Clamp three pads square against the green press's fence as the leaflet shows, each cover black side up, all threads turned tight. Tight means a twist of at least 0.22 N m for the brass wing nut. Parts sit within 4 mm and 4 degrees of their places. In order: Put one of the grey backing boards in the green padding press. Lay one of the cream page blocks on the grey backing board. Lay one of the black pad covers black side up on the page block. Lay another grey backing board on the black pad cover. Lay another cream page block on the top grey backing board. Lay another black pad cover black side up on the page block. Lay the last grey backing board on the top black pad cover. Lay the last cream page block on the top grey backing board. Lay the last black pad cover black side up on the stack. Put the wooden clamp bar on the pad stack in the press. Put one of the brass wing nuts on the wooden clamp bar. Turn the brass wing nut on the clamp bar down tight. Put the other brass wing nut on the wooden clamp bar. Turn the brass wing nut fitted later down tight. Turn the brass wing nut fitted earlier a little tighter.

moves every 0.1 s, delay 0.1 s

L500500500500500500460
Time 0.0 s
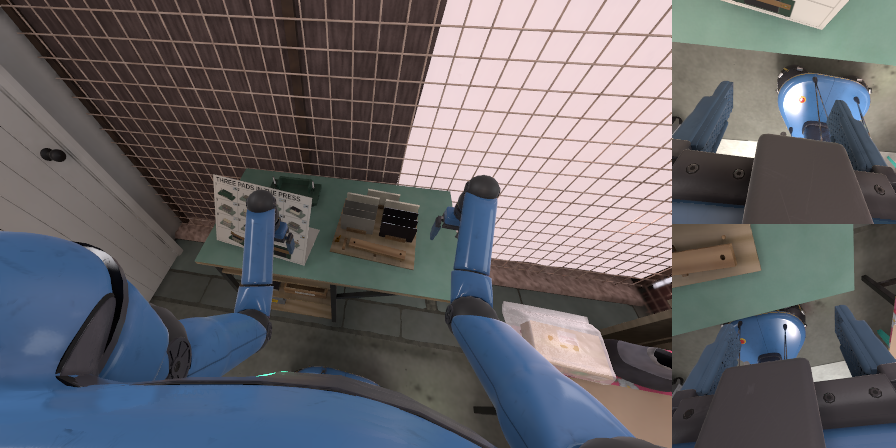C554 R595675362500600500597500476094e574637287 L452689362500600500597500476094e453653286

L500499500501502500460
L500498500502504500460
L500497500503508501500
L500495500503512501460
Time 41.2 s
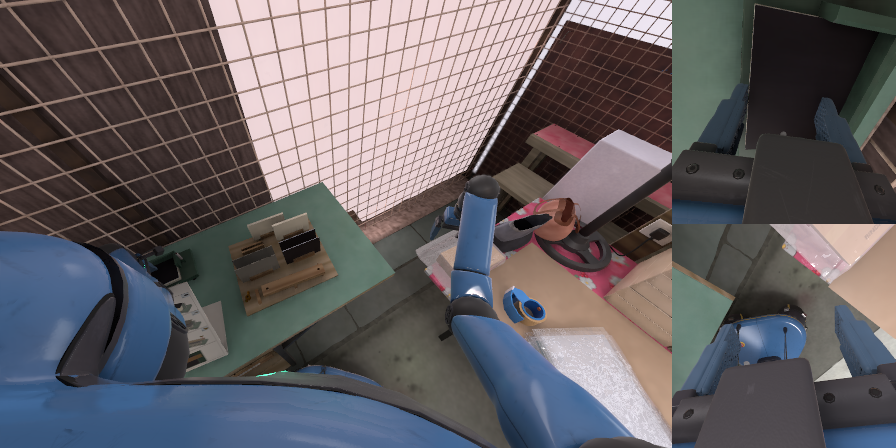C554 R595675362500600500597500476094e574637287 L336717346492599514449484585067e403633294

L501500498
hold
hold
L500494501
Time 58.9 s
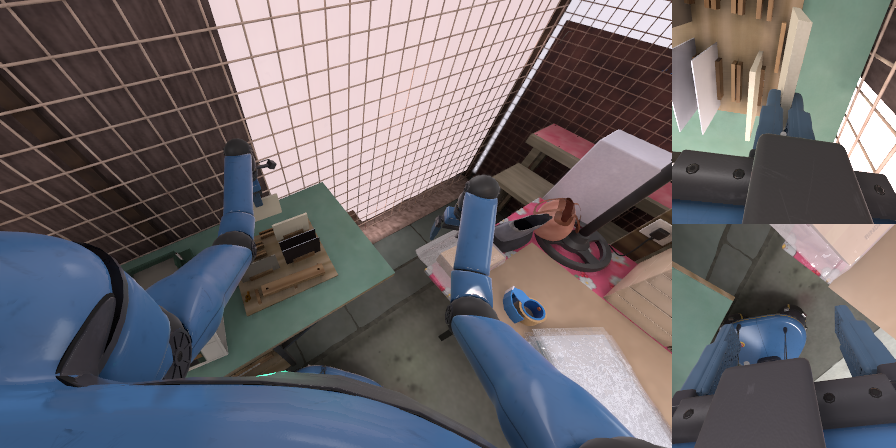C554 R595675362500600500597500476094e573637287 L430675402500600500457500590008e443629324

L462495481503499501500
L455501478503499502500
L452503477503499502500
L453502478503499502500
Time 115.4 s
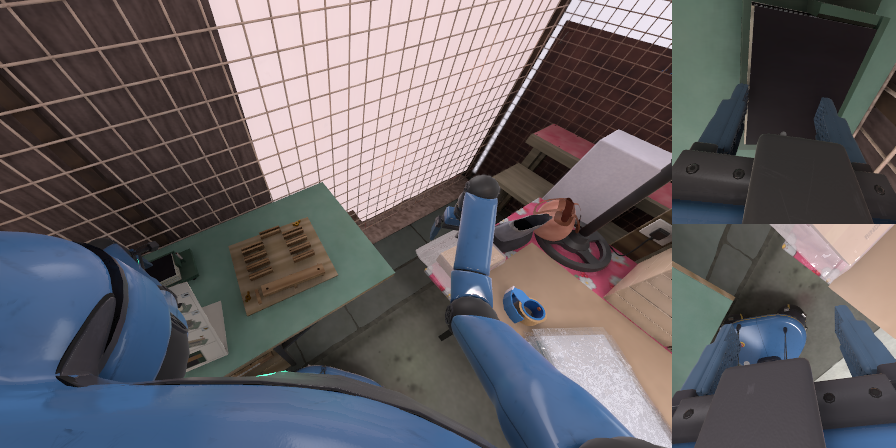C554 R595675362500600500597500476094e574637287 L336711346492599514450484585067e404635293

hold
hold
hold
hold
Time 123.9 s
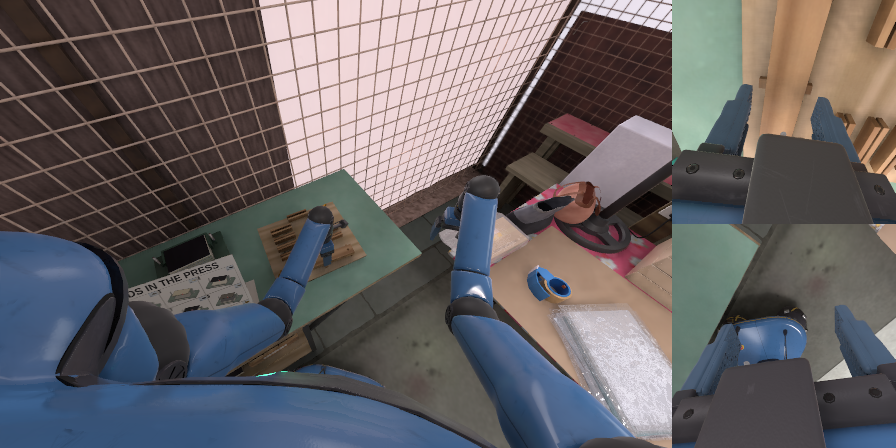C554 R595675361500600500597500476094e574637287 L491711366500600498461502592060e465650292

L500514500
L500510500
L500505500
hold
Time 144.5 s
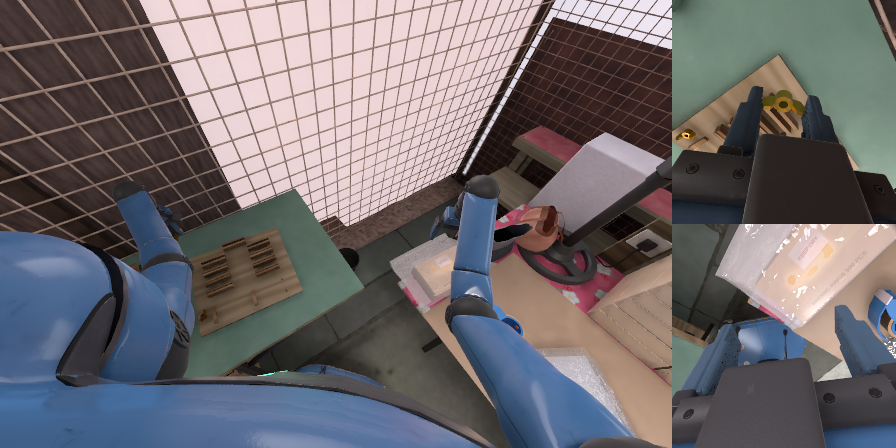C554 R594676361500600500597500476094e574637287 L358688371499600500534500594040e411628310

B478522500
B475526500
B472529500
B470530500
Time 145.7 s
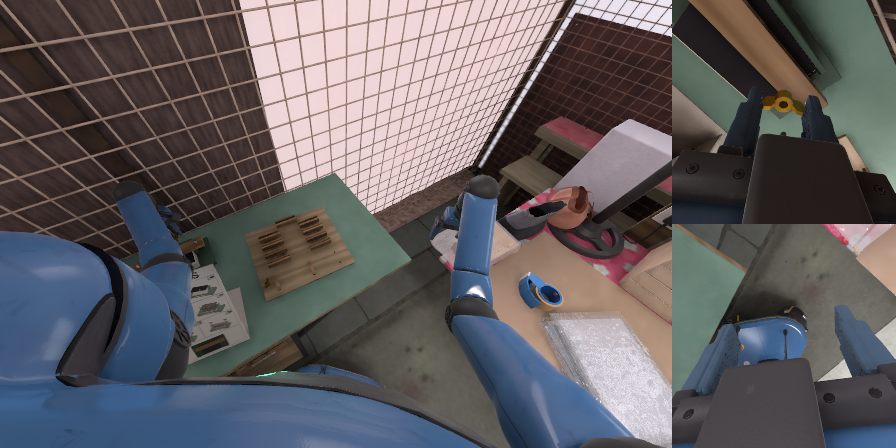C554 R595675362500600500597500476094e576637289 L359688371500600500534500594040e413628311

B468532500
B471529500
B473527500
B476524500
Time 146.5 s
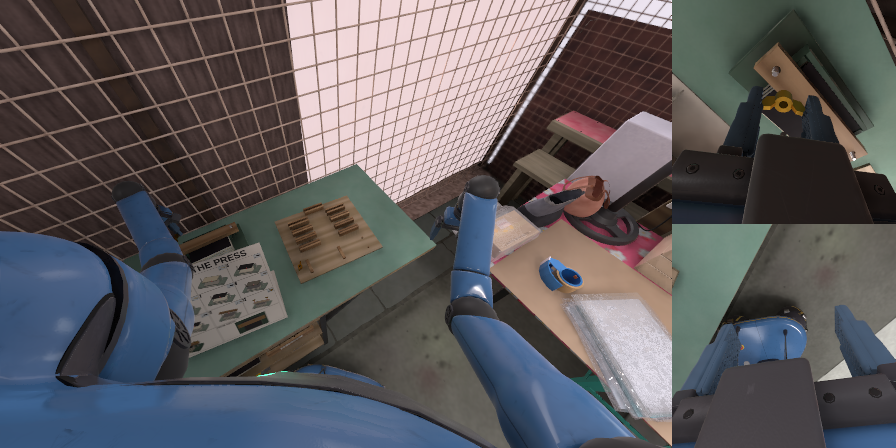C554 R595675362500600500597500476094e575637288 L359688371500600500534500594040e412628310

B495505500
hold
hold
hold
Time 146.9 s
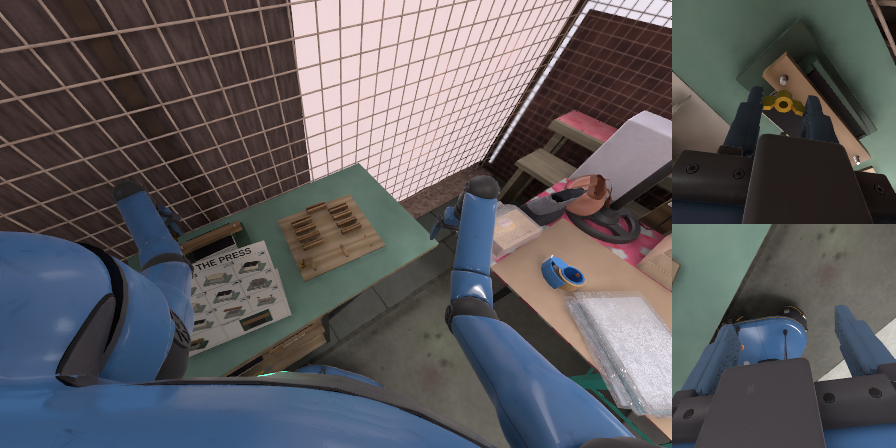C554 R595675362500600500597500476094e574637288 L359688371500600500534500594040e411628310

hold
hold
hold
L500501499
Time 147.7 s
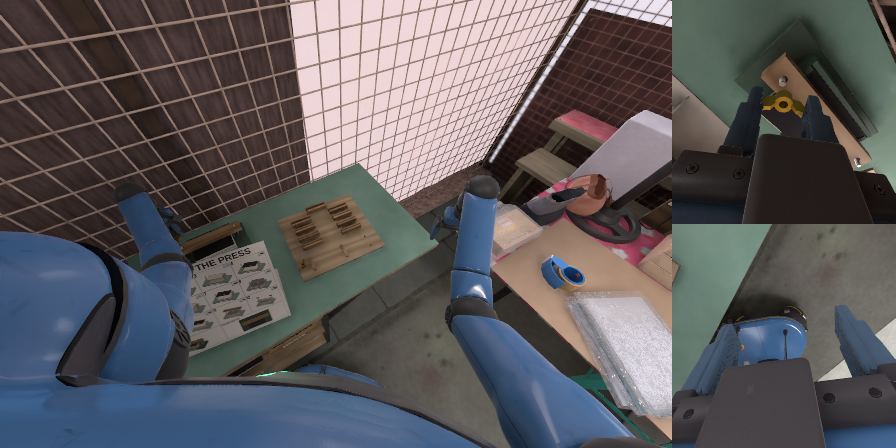C554 R595675362500600500597500476094e573637287 L359690371500600500534500594040e410628310

L499505499
L499505499
L500505499
L501505499
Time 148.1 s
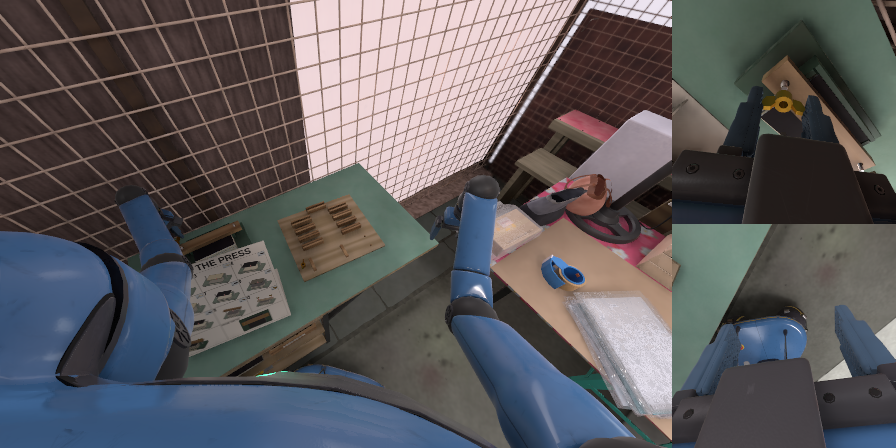C554 R595675362500600500597500476094e574637287 L358692371500600500534500594040e410628310

L500505500
L500505500
L500505500
L500505499
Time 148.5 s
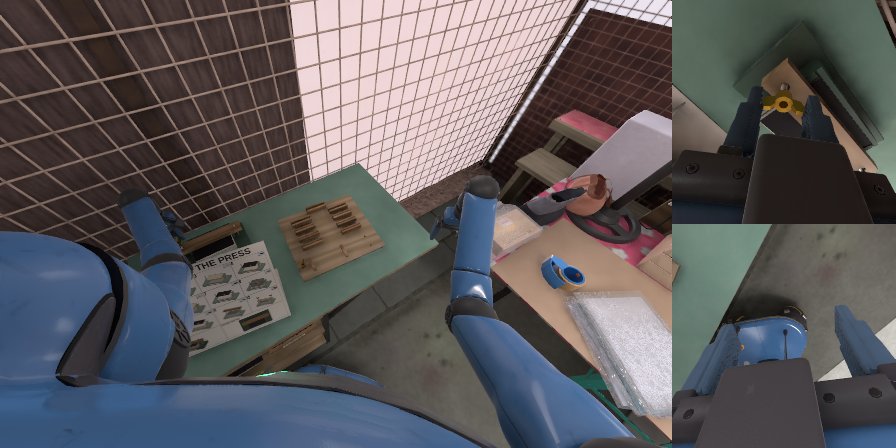C554 R595675362500600500597500476094e574637287 L358695370500600500534500594040e410628310

L500505500
L500505500
L500505500
L500505499
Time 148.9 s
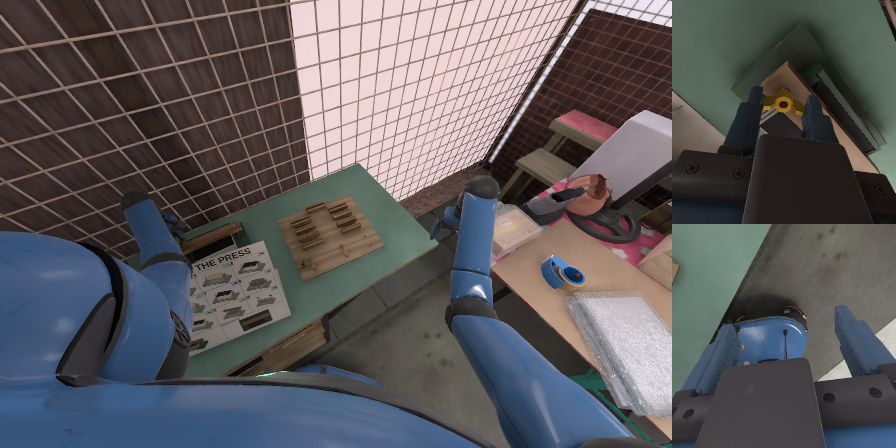C554 R595675362500600500597500476094e574637287 L359698370500600500534500594040e410628310

L500505499
L500505499
hold
L500499500
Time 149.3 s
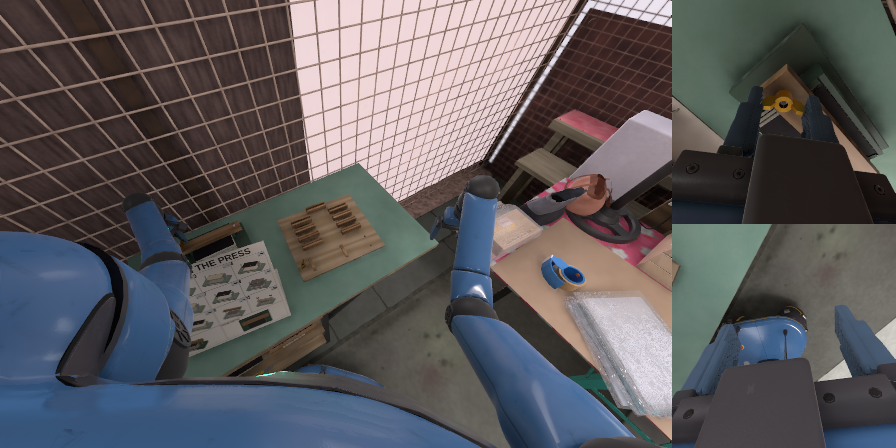C554 R595675362500600500597500476094e573637287 L358699370500600500534500594040e410628310

L500499499
hold
hold
hold
hold
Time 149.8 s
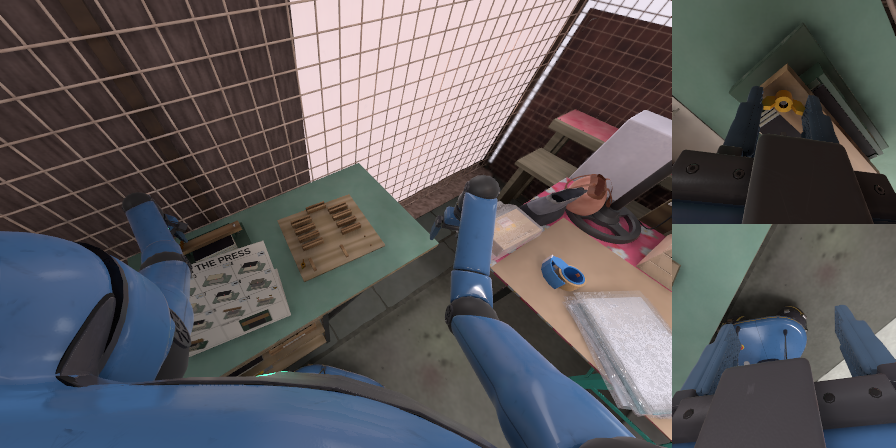C554 R595675361500600500597500476094e574637287 L358699370500600500534500594040e410628310

L500500499500525499500
L500501499500549499500
L500502499500557500500
L500502498501557500500
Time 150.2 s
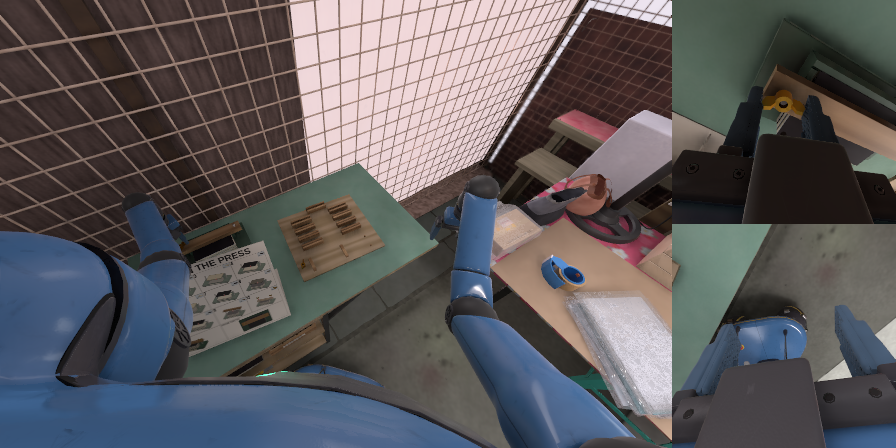C554 R595675362500600500597500476094e573637287 L358699370500600500566500575040e409627310

L500502498500557499500
L500502498500558499500
L500502498500558500500
L499502498500558500500
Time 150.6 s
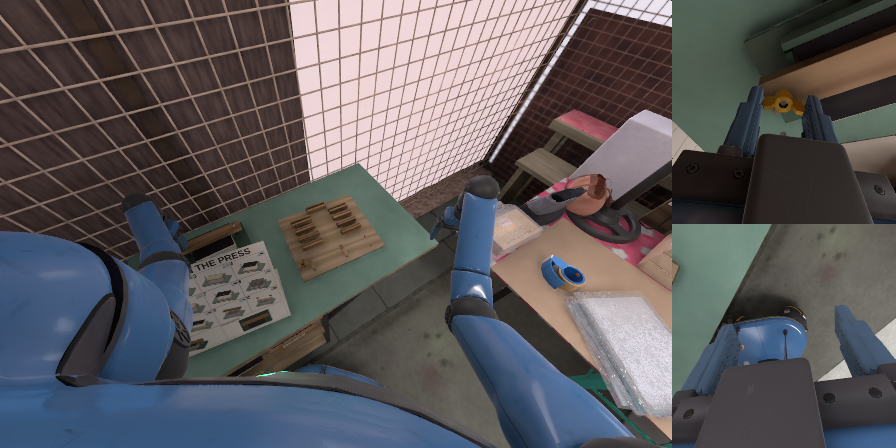C554 R595675362500600500597500476094e573637287 L358699370501600501599500486040e409627310

L499502498500558500500
L499502498500557500500
L499502499500558500500
L499502499500558500500
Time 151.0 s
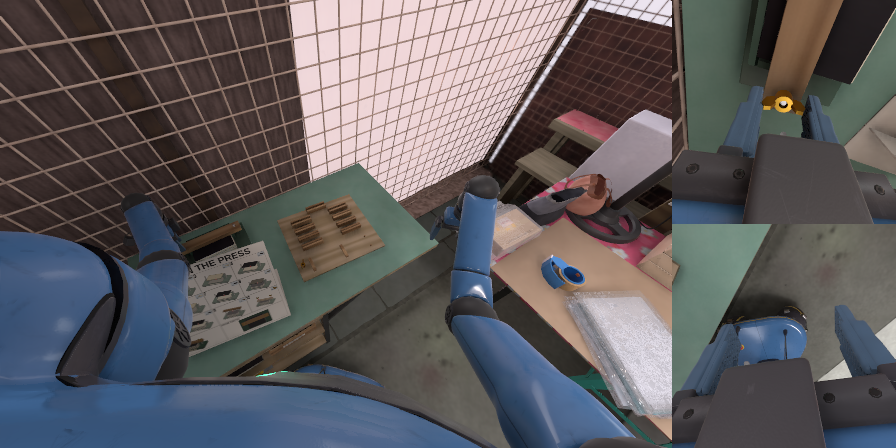C554 R595675362500600500597500476094e573637287 L358699370501600500561500421040e409627310

L499502499500558500500
L499502499500554500510
L499502499500533500500
L499502499500511500500
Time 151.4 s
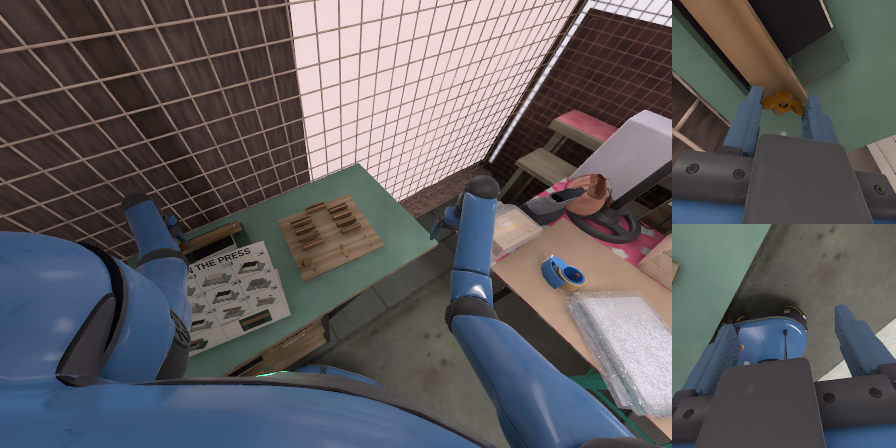C554 R595675362500600500597500476094e573637287 L358699371501600499479500402040e408626311

hold
L498499500
L493495502502500501500
L487493505503500503500
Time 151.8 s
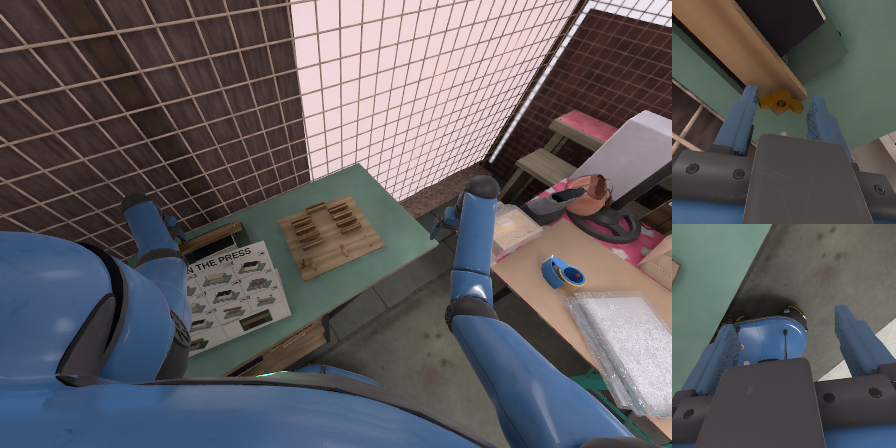C554 R595675362500600500597500476094e574637287 L358700370501600499469500405050e409626311

L485495505503500503500
L486498504503500503460
L492500502502499502460
L498500500501500501460
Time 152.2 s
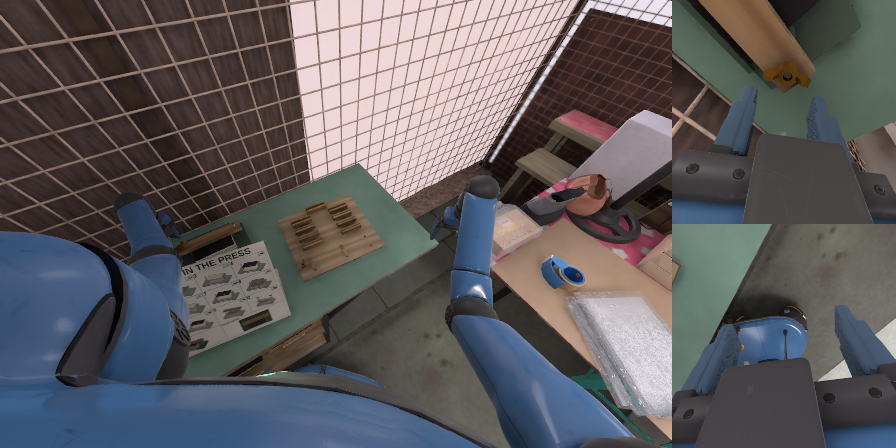C554 R595675362500600500597500476094e573637287 L352698372497600504469503405050e406623312

hold
L500499500500500500463
hold
L500500500
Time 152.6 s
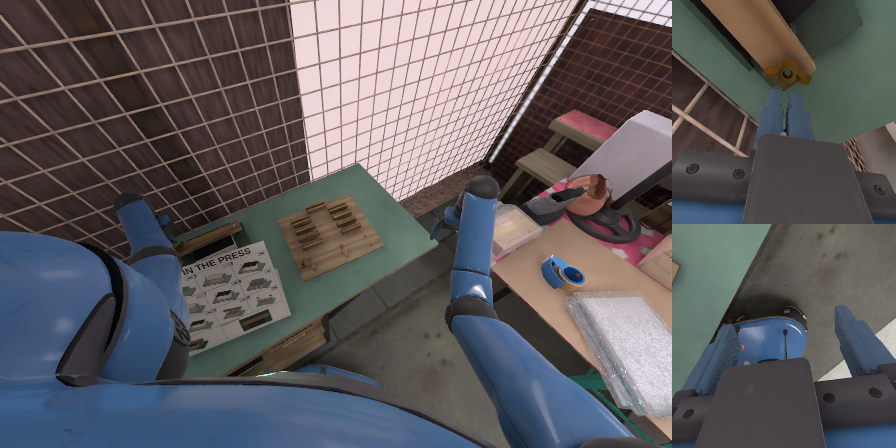C554 R595675362500600500597500476094e573637287 L351698372496600504469503405001e406623311

hold
L502500501500499500500
L509500509501494500500
L517500516501489499500
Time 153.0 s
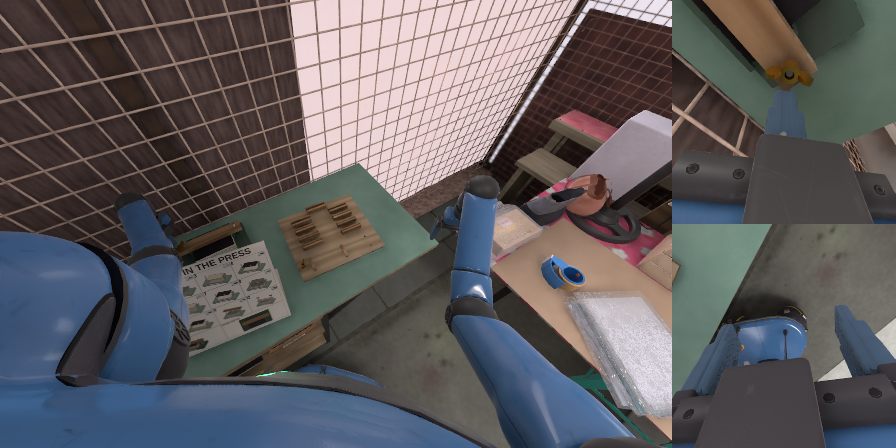C554 R595675362500600500597500476094e574637287 L352698373496600504470503405000e406623312

L524499510500486499500
L527499500500486499500
L524500487501486499500
L516500478501486499500
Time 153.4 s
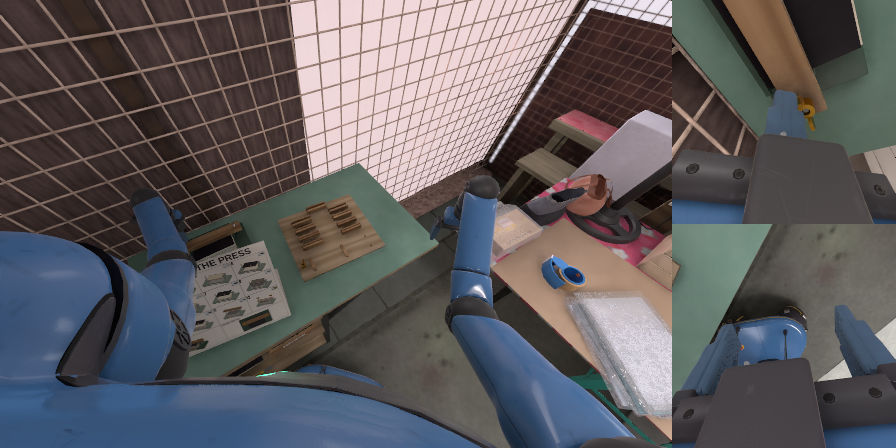C554 R595675361500600500597500476094e574637287 L361698376497600504489504401000e412628311

L505500472500486499500
L493501471500486499500
L481501479500486499500
L474501489500486499500
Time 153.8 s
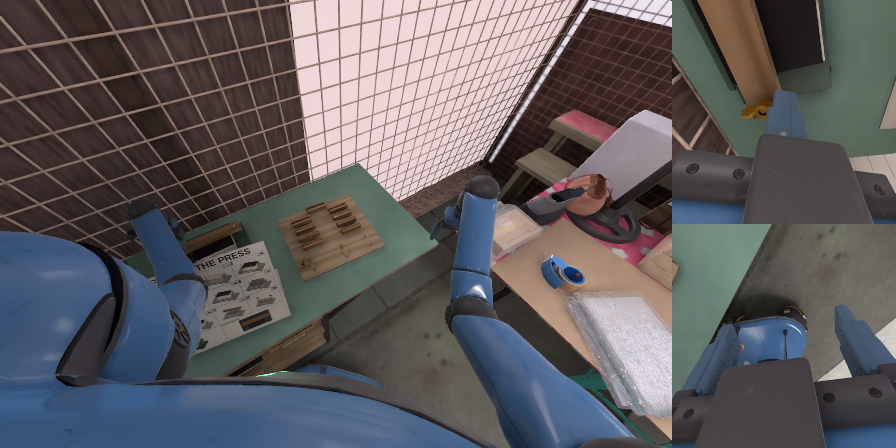C554 R595675362500600500597500476094e573637287 L362698365496600505513506401000e417638302

L472500502500486499500
L476500514500486499500
L486499524501486500500
L497499528501486500500
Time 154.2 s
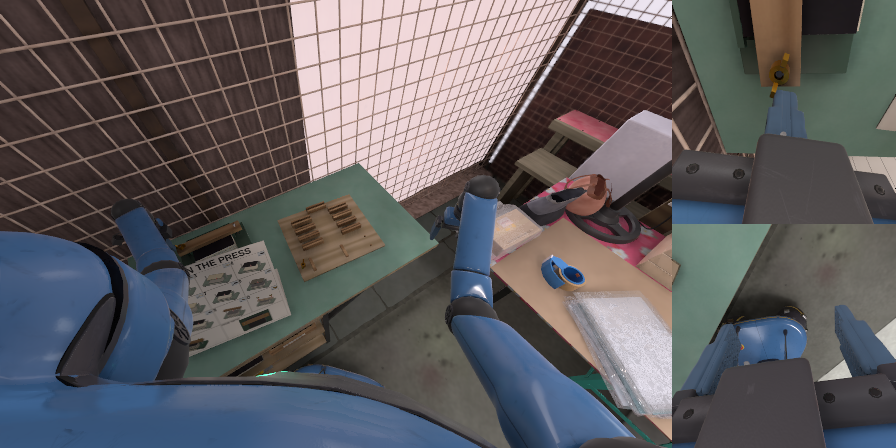C554 R595675362500600500597500476094e574637288 L352699368497600504534505406000e409630306

L510499525501487500500
L521499518501487500500
L526499507501486500500
L528499495501486499500
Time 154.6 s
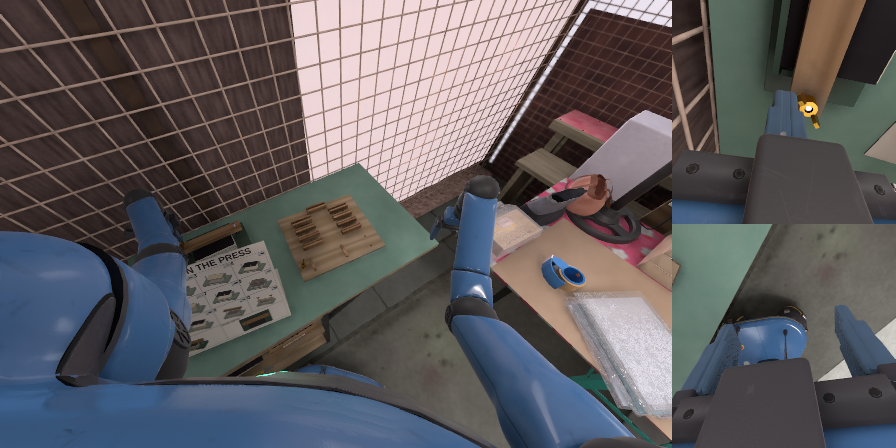C554 R595675362500600500597500476094e574637287 L358698377496600505553506415000e408624313

L522500483501486499500
L514501474500487499500
L501501471500486498500
L488501474500486498500
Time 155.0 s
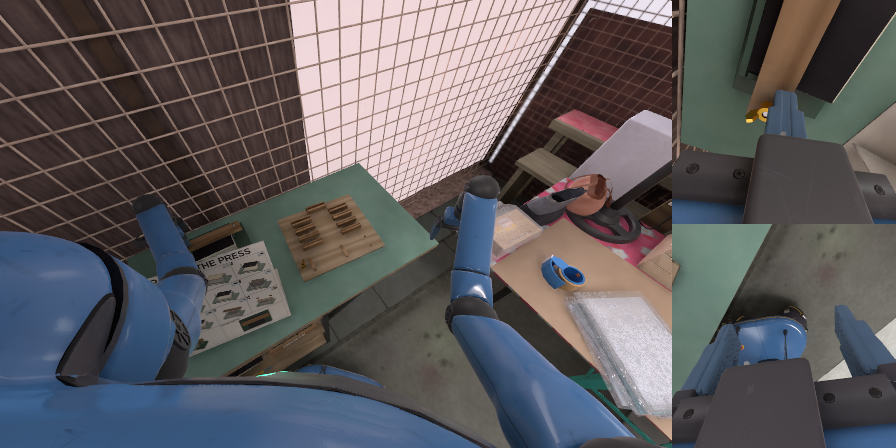C554 R595675361500600500597500476094e573637287 L365698369496600506570507429000e417636305

L478501482500486499500
L473501492500486499500
L474500506500486499500
L479500518500486500500
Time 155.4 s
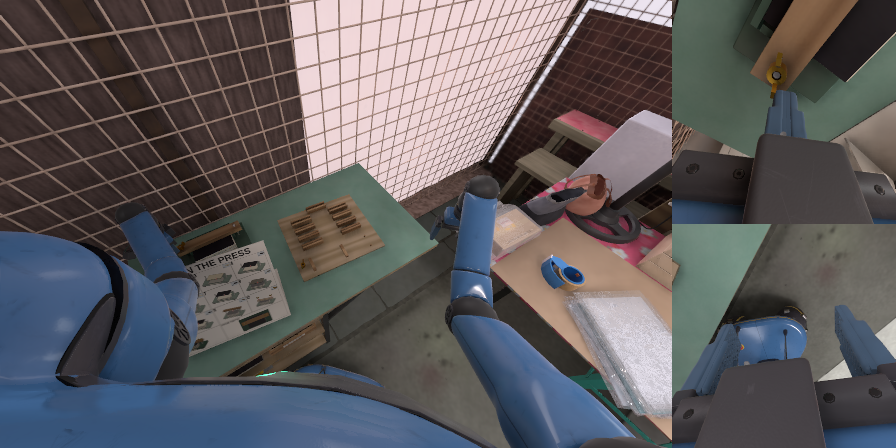C554 R595675362500600500597500476094e573637288 L357699364497600506582506443000e413636302

L489499525500487500500
L502499527501487500500
L515499523501486500500
L524499516501486500500
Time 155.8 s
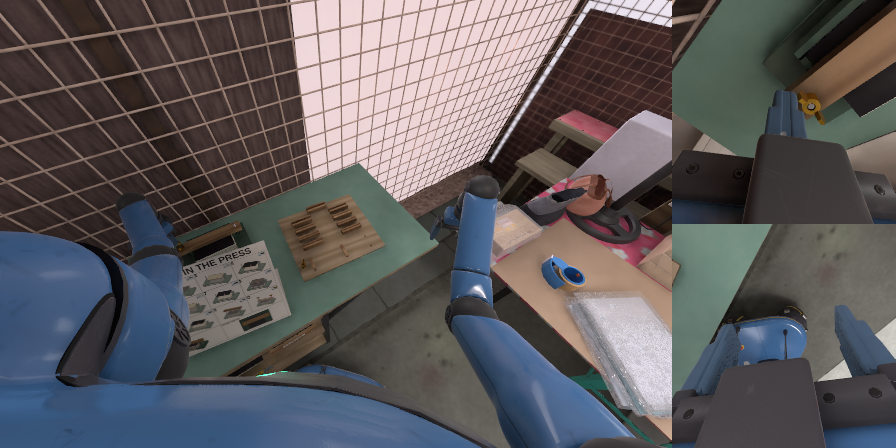C554 R595675362500600500597500476094e574637287 L352699373497600505592505462000e406624312

L527500502501486499500
L526500490501486499500
L520500480501487499500
L509500473501487499500
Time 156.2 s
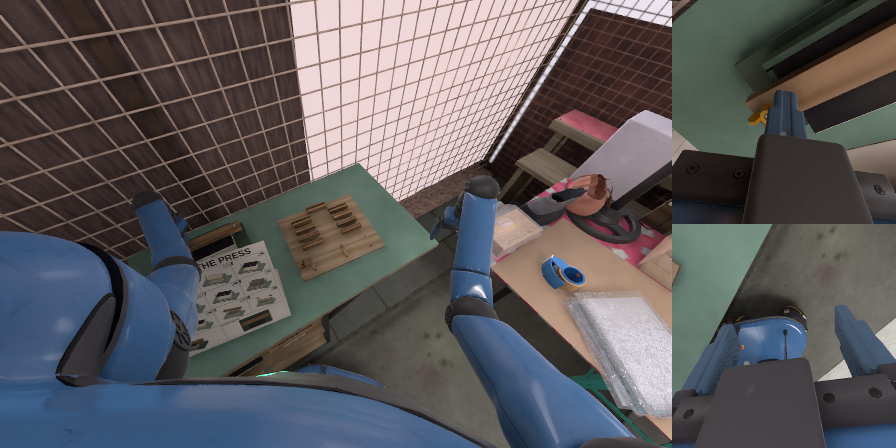C554 R595675361500600500597500476094e574637287 L364699374496600506599505486000e414631309

L495501472500486499500
L485501476500486498500
L476500487500486499500
L472500498500486499500
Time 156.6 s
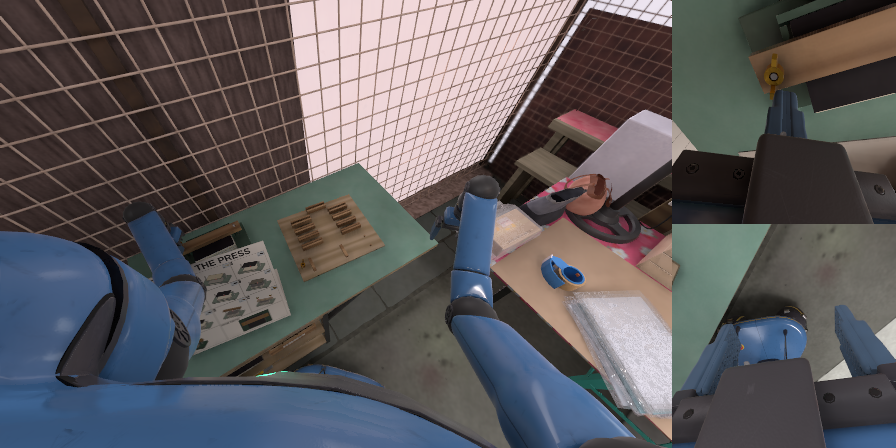C554 R595675362500600500597500476094e573637287 L360699364497600506600503507000e416638301

L474500510500486499500
L482500521500486500500
L495499527501487500500
L507499527501487500500
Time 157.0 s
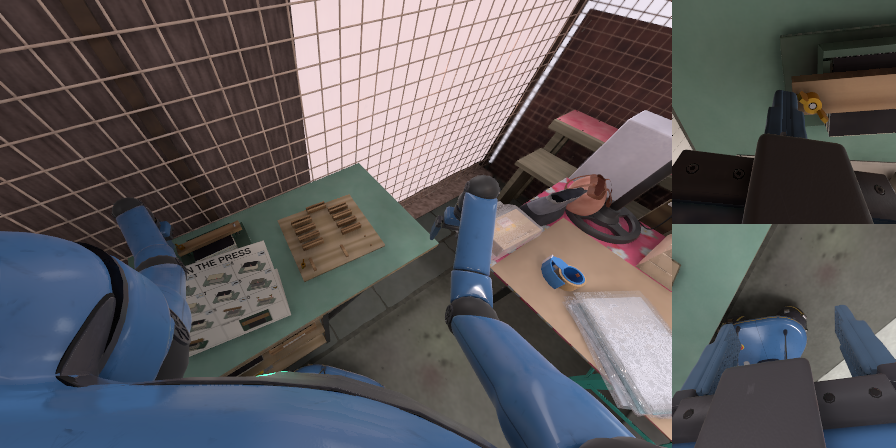C554 R595675362500600500597500476094e574637288 L352699370496600505596502528000e408628308

L518499520501486500500
L525499511501486500500
L528499499501486499500
L525500486501486499500
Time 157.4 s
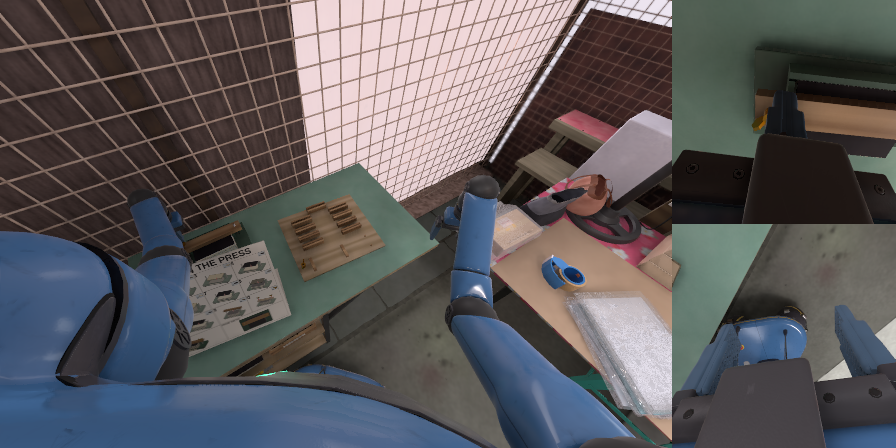C554 R595675362500600500597500476094e574637287 L360699377496600505588501548000e410626312

L515501477501487499500
L505500474500488499500
L500495483500492499500
L501492495
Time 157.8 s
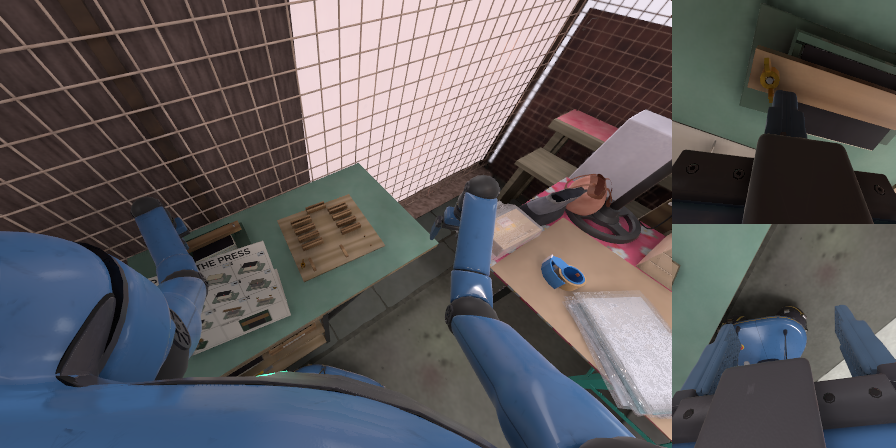C554 R595675361500600500597500476094e573637287 L364699369495600506578500563000e417637303

L500491500
L499491501
L499495501
L499498500
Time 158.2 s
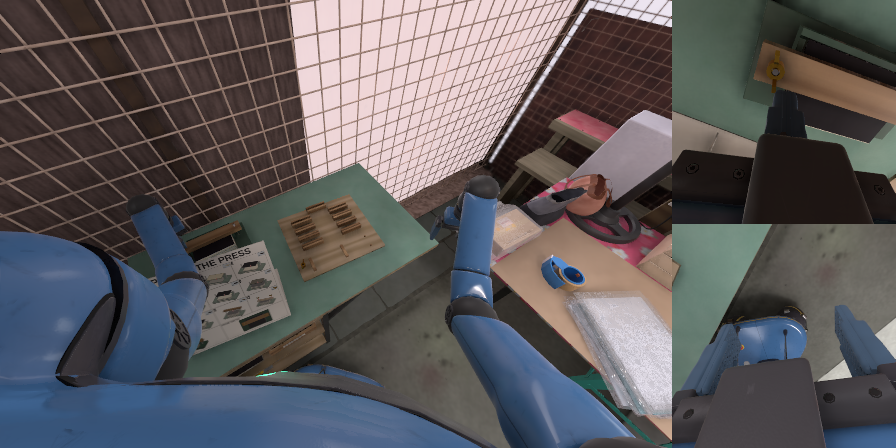C554 R595675362500600500597500476094e574637287 L365695368496600506576499565000e417637303

hold
hold
L514493502500497500540
L530487504500493500540
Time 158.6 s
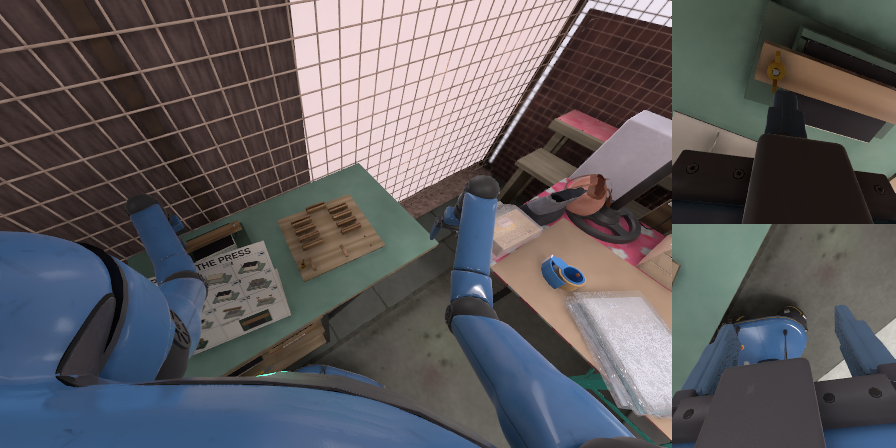C554 R595675362500600500597500476094e574637287 L365694368496600505576499565000e417637303

L543488505499491499540
L550491505499489499540
L552492506500488499539
L552493506500488499500
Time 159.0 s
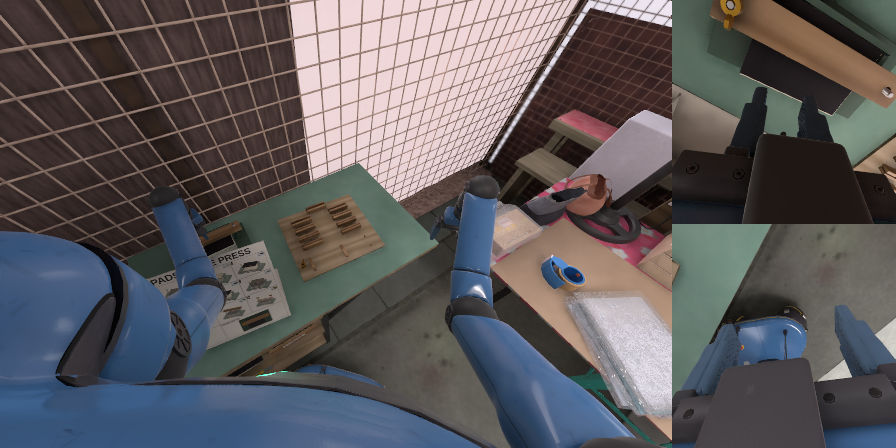C554 R595675362500600500597500476094e573637287 L382690370496600504567499574033e426642301

L552493506499488498500
L553493506499489498500
L553493506500489499500
L552493506500488499500
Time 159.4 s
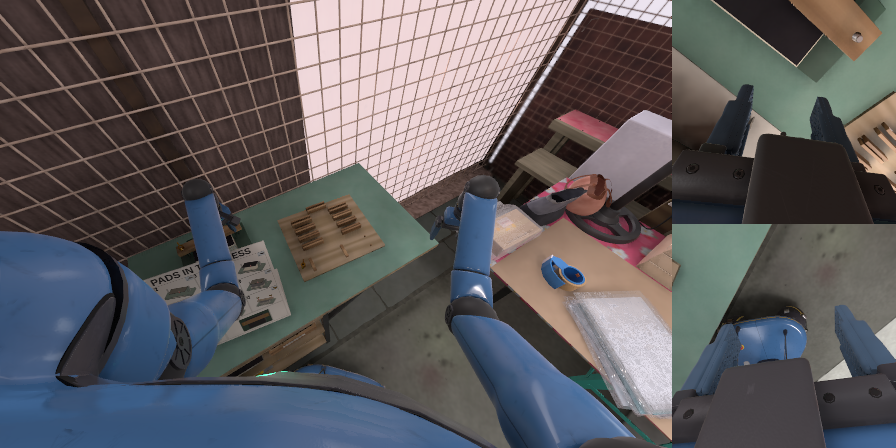C554 R595675362500600500597500476094e574637287 L408686373497600503551499586058e437646299

L552493506499488498500
L552495504499489498500
L551499501500489498500
L549504497500488499500
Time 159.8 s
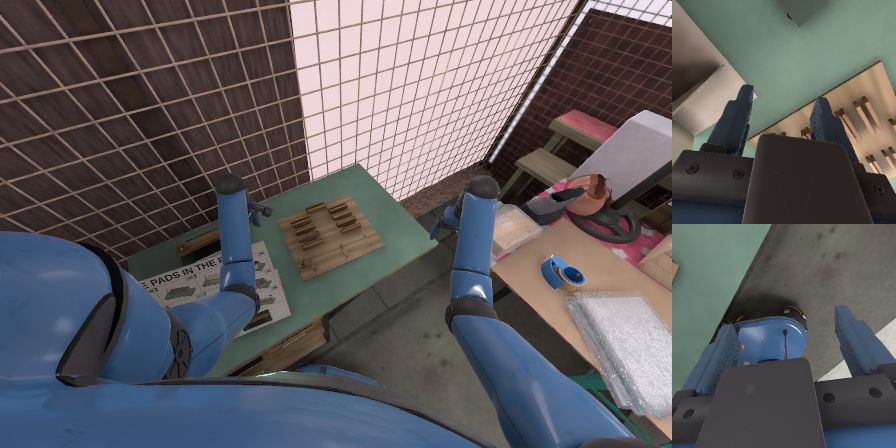C554 R595675362500600500597500476094e573637287 L431684375498600502534499594058e445648299

L547509492499488499500
L546514488499489498500
L545518484500489498500
L543522482500488499500
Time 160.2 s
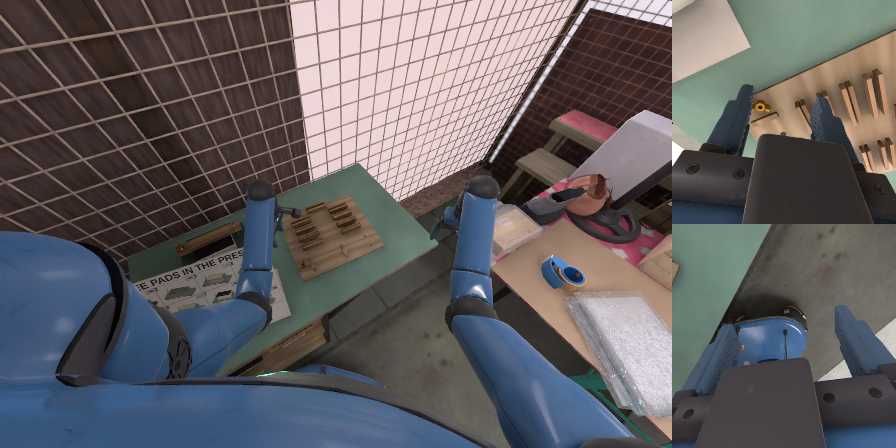C554 R595675362500600500597500476094e573637287 L450688372499600501519499598058e452650294

L540524482499489499500
L536525483499491499500
L524527489500494499500
L511527495500497499500
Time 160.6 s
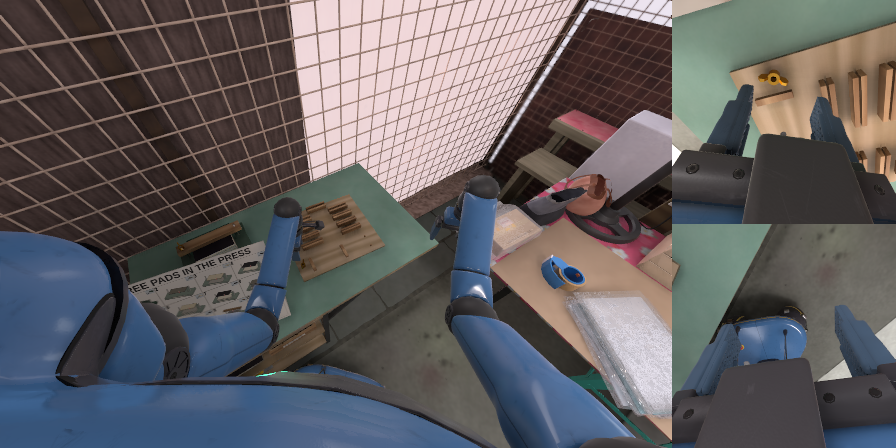C554 R595675362500600500597500476094e573637287 L469700364499600500501500600058e457653286

L504521498
L501514499
L500507500
hold
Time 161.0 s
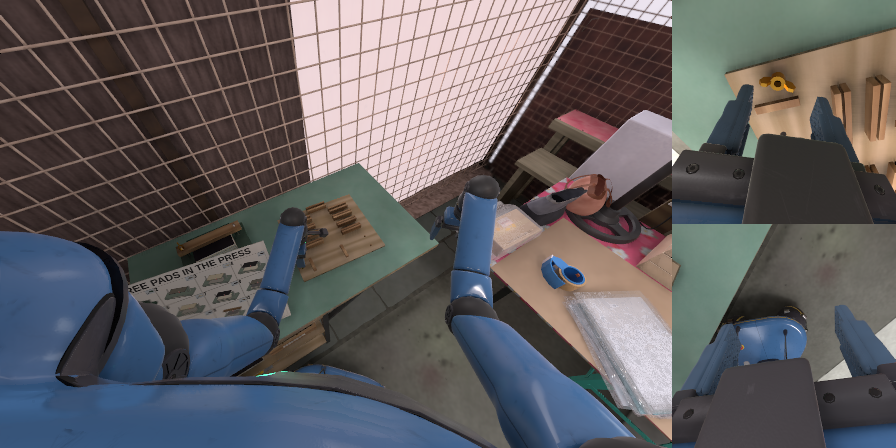C554 R595675362500600500597500476094e574637287 L471708363500600500500500600058e458653284

hold
hold
hold
L499506496500501500500
L499513493500502501500
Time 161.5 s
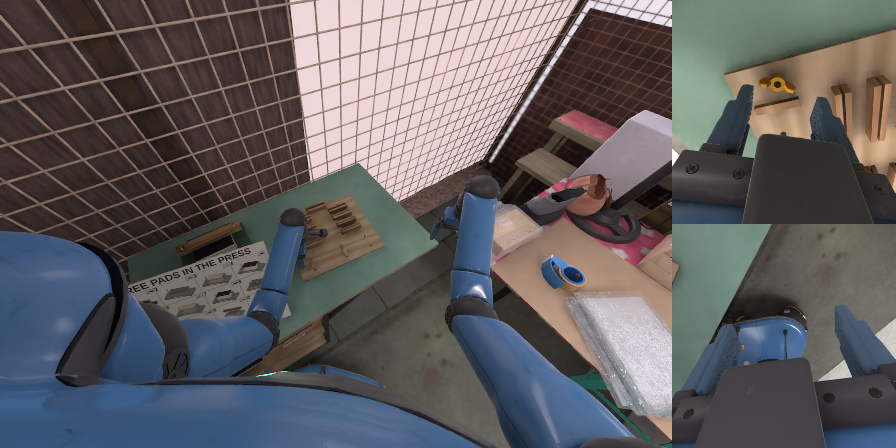C554 R595675362500600500597500476094e573637287 L471709363500600500500500600058e457653284

L499517495
L500517498
L500513499
L500508500
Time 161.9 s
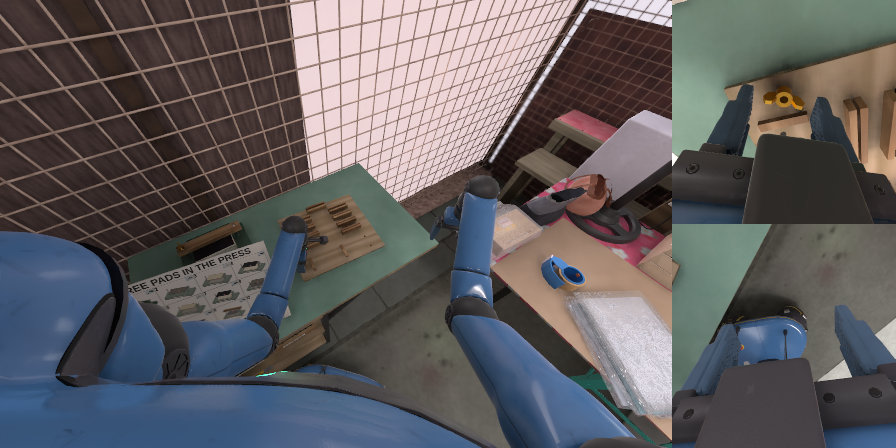C554 R595675362500600500597500476094e573637287 L471716361499600500501500600058e457654283

hold
hold
L500500500501501500460
L500500500500501500460
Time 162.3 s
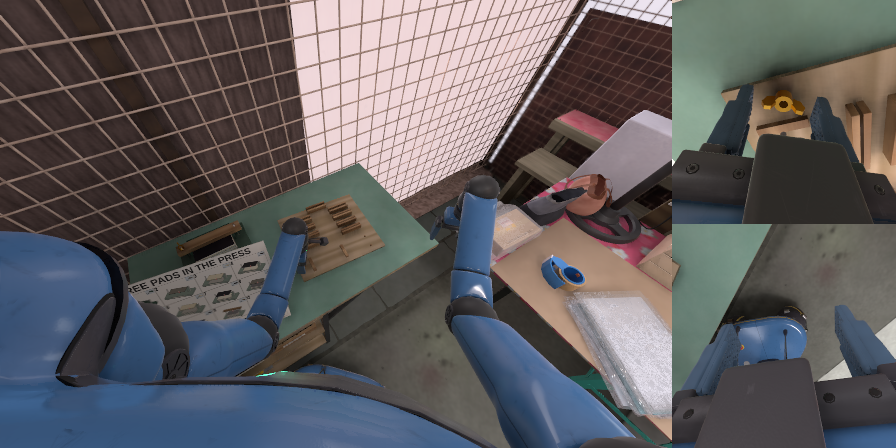C554 R595675362500600500597500476094e573637287 L471718361499600500502500600058e457654283

L500500500500500500460
hold
L500499500500500500460
L500499499500500500490
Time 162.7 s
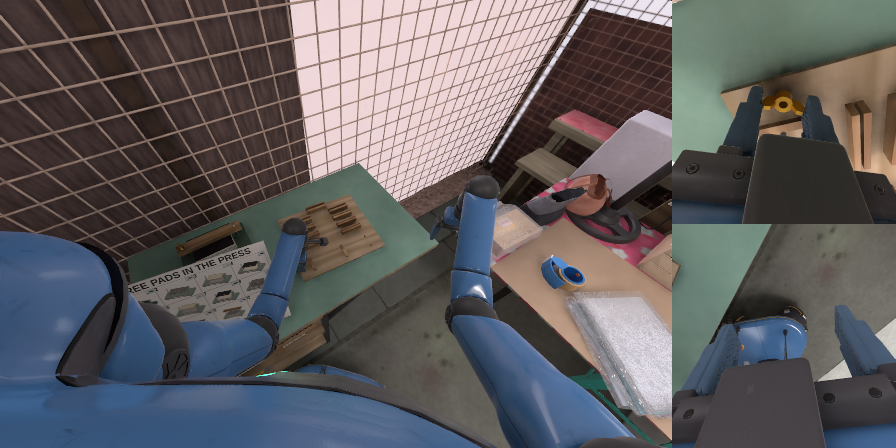C554 R595675362500600500597500476094e573637287 L471718361499600500502500600041e457654282

L500499500500500500490
L500500500500500500490
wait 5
L500494499
L500486499
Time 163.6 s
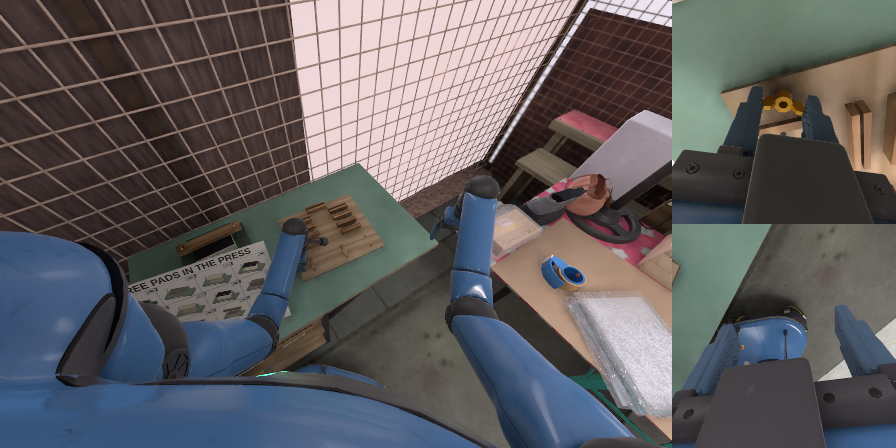C554 R595675362500600500597500476094e573637287 L471718361499600500502500600040e457654282

L500475500
L500466500
L500460500
L498460501
